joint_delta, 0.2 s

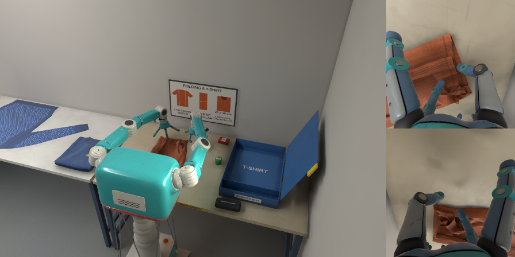R joints 85 17 -41 35 61 -93 -121, 649 -123 57, 8 10 -99, -86 51 -2, 38, tips 0 -25 123, 96 0 108, 0 26 123, -94 0 110. L joints 95 16 -77 26 -82 82 57, 648 92 59, 7 -11 -99, 88 48 1, 37, tips 0 25 123, 96 0 108, 0 -25 123, -95 0 110. Torso joints 341. Base. Camera -1098 -682 1456, 78 25 -58, 30 -95 -1

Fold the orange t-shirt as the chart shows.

R500500500500500500500501t500500500i499500501r497500497 L492522499531498496508501t500500500i500500500m500500500r498500499 B500500500
